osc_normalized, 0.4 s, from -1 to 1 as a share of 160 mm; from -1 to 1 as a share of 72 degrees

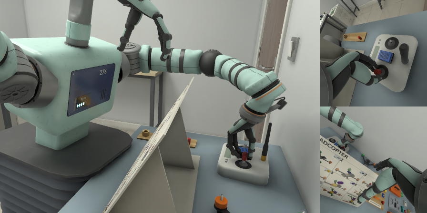R 357 -113 357, -8 0 -100, 100 0 -8, 81, tips 13 -10 103, 18 89 104, 3 90 105. L 562 112 70, 32 -13 -94, 86 -37 34, 19, tips 13 -23 104, 20 -56 105, 5 -54 105. Base. Camera 592 -529 402, -40 86 -32, 90 43 4

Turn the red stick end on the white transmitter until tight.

[0.000, 0.000, 0.000, 0.000, 0.000, 0.000, -1.00, 0.000, 0.000, 0.000, 0.000, 0.000, 0.000, 0.000, 0.000, 0.000, 0.006, -0.007, -0.003, -0.006, -0.004, 0.649, 0.50, 0.000, 0.000, 0.000, 0.000, 0.000, 0.000, 0.000, 0.000, 0.000, 0.000, 0.000, 0.000]
